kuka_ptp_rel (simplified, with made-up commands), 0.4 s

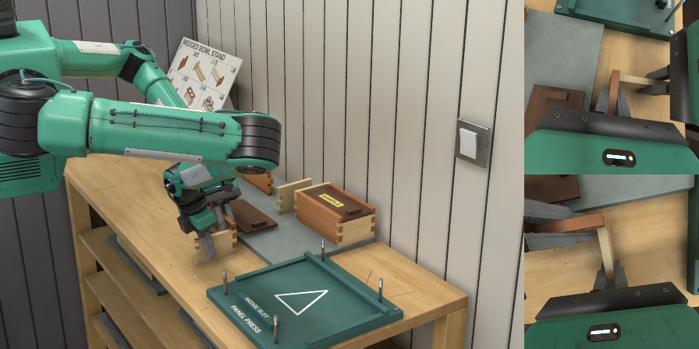R joints 81 15 -122 111 -129 64 101, 453 -10 29, 25 5 -97, 18 -98 0, 11. L joints 76 35 -114 104 -104 25 -10, 516 30 51, 10 -61 -79, -99 -16 1, 12. Torso joints 772. Base. Camera 46 -1525 861, 31 87 -38, 94 -35 -2

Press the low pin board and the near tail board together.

R: GRIP(0.5)
L: PTP_REL {A1 0.55, A2 -0.24, A3 -0.83, A4 -0.24, A5 2.38, A6 -0.56, A7 -1.66}
L: GRIP(0.3)
